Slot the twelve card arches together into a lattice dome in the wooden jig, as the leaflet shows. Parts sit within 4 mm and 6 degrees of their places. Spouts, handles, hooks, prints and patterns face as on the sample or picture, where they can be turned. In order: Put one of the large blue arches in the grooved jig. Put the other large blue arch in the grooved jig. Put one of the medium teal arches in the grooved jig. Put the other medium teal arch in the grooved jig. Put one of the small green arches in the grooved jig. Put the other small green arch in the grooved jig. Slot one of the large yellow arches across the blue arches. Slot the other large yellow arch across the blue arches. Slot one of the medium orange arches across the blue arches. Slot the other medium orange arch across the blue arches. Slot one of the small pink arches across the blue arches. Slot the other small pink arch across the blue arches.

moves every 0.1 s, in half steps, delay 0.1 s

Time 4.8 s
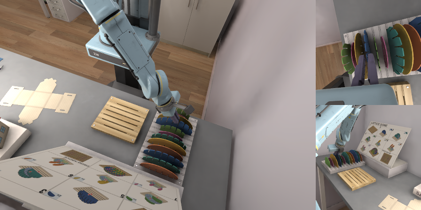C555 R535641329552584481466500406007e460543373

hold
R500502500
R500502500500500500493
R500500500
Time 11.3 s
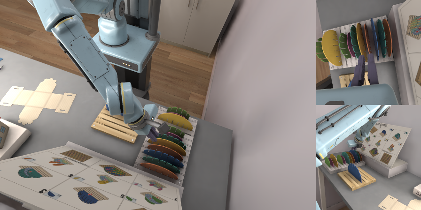C555 R514632304554582479467498406008e440553369

R534510459e538538477
R516516479
R505512491
R503504497500500500500
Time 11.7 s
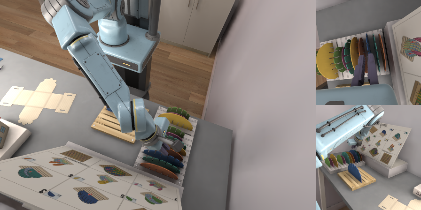C555 R522634294554582480467499406008e448561364

R500500500
hold
hold
hold
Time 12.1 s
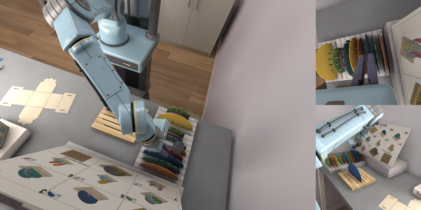C555 R522635294554582480467499406008e449562363

R500512503
R500524503
R500530503
R503526503
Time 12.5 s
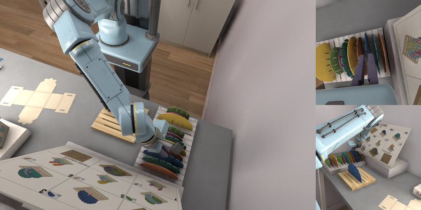C555 R522639294554582480467499406008e448564363

R502518506
R502510506
R501506504
hold
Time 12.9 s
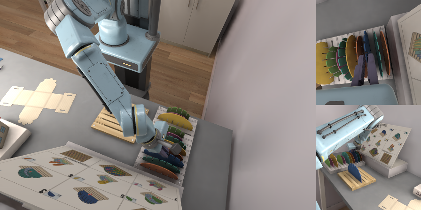C555 R523642295554582480467499406008e449565362

hold
R500500500500502500492
hold
R500500500500500500500
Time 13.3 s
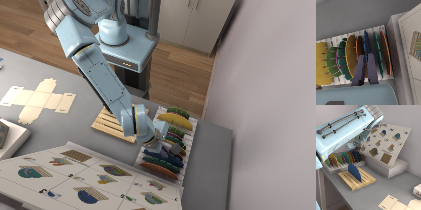C555 R523642296554582480466499406004e449564362

hold
hold
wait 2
R500492500
R500484500
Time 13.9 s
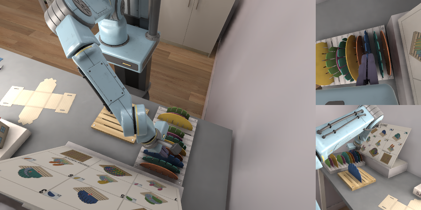C555 R523642296554582480466499406001e449564362

R498474501
R497468503
R481458508
R460452514
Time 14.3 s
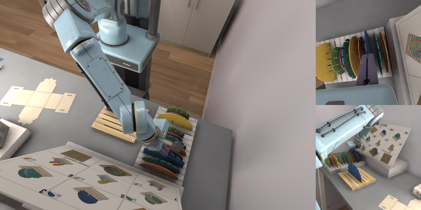C555 R523637296554581480466499406001e448561364

R435450522500500503500e444454530
R419454530498500504500
R412458541498500504500
R415462551500500503500
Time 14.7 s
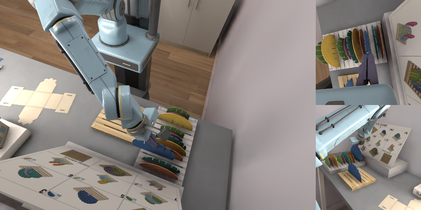C555 R510627300553582479466498406001e438551370

R424472565499500506500
R431482577e441448561
R440490585498498504500e445452563
R444500587498498504500e455454562
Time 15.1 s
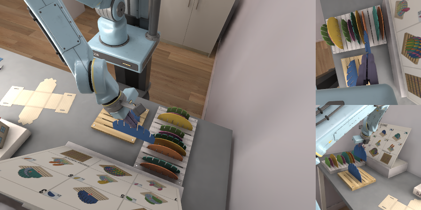C555 R491620316550584478466496406001e421536386

R451512592499500506500e464460557
R455528588e470472545
R465552567500500503500e480492519
R476566543500500503500
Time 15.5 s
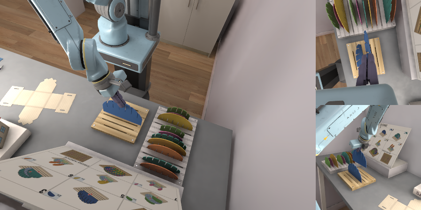C555 R482623334548585477466494406001e416530395

R488560523
R496540508
R498520501
hold
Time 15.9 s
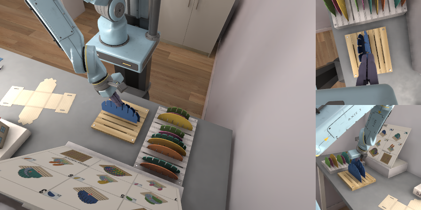C555 R478634340547585477467493406001e415532393

R500500500
hold
hold
hold
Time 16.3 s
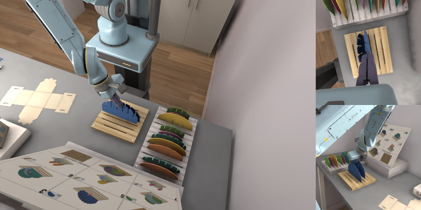C555 R478635340547585477467493406001e415533392

R500506500
R500514497500502500500
R500518497
R502518499
R502514499
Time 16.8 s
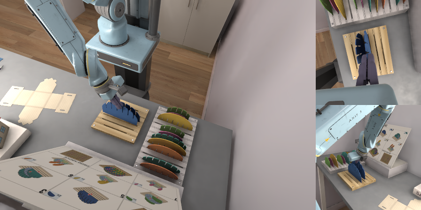C555 R478638339547585477466494406001e416534390

R503510497
R503506497499500498500
R502506499
R498506501499500496500
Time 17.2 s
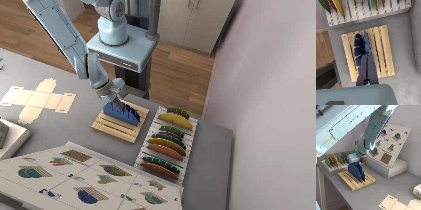C555 R479640339547585477466493406001e416535389

R496506501497500493500
R494508502495500491500
R494508502497500493500
R496506501
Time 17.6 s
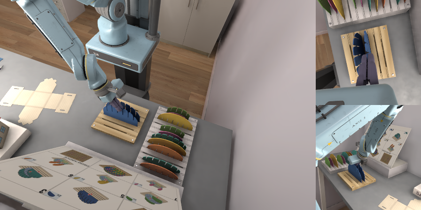C555 R478641339551582475465493406001e411539389

hold
hold
R500502500500500500510
R500502500500500500503
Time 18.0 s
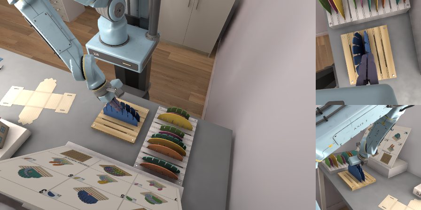C555 R478642340553581474465493406001e409540389

R499500498
R499494498
R499484498
R500470500
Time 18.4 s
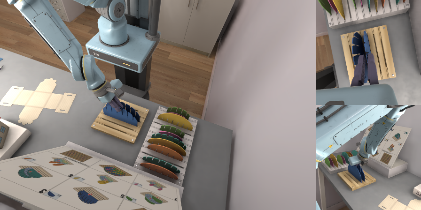C555 R477642339553581474465493406008e409540389

R509464495
R523468487
R544480475503498500500
R566492464
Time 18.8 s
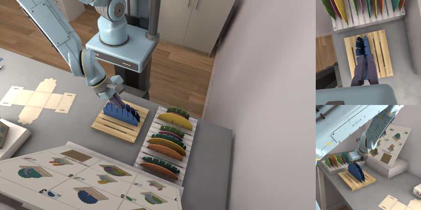C555 R480635338553581474465493407008e411536391

R581498457503500500500
R586500453504500499500e566518454
R585500452504500499500e564524455
R583502453503500500500
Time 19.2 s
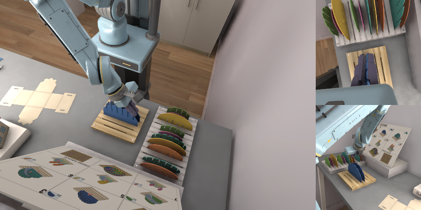C555 R496634329553582477466496406008e424538383

R589500454503500500500
R587500452504500499500
R580500456
R575500459
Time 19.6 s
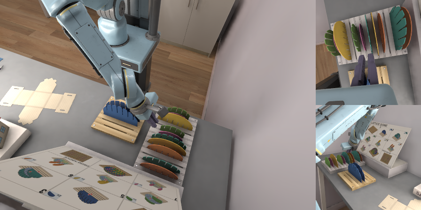C555 R515634318553582480466499406008e440544374

R559506468500500500500e548530477
R535514479
R515514490500500500500
hold
